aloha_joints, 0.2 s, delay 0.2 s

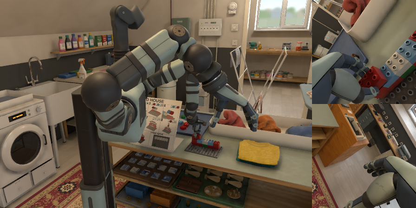R joints 170 59 50 103 84 -20 -53, 435 -357 441, 0 0 -100, 100 0 0, 81, tips 13 -10 103, 18 89 104, 3 90 105, -11 90 102. L joints 122 -5 -9 128 26 17 75, 380 361 67, -2 1 -100, -35 -94 -1, 26, tips 13 -19 104, 20 -58 105, 5 -58 105, -8 -35 47. Torso joints 795. Base. Camera 311 -975 701, -12 94 -31, 99 12 -2
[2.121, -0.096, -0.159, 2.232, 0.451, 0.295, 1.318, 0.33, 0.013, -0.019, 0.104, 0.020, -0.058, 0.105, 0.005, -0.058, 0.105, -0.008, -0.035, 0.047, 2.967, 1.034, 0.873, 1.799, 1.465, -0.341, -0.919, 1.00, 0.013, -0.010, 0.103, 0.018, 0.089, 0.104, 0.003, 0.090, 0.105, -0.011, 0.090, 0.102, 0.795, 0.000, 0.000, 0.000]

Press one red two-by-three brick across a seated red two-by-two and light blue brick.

[2.099, -0.094, -0.158, 2.217, 0.453, 0.298, 1.322, 0.14, 0.017, -0.050, 0.093, 0.018, -0.042, 0.101, 0.004, -0.044, 0.099, -0.008, -0.036, 0.047, 2.964, 1.031, 0.873, 1.797, 1.463, -0.341, -0.918, 1.00, 0.013, -0.010, 0.103, 0.018, 0.089, 0.104, 0.003, 0.090, 0.105, -0.011, 0.090, 0.102, 0.795, 0.000, 0.000, 0.000]
